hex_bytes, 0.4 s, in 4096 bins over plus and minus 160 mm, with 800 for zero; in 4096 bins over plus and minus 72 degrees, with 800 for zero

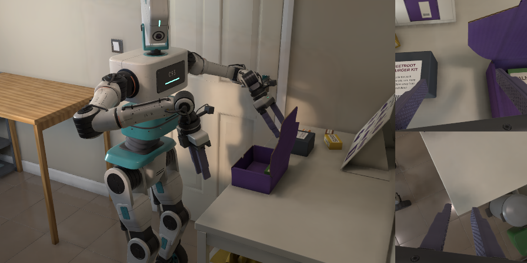R 18 673 1250, 22 97 11, 50 -2 -87, 35. L 363 714 1712, 54 80 -28, -41 -5 -91, 122. Base. Camera 1694, 0 39 92, 100 0 0

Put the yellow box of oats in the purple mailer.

800800800800800800B9F98D3218D386580A7650CF800800800
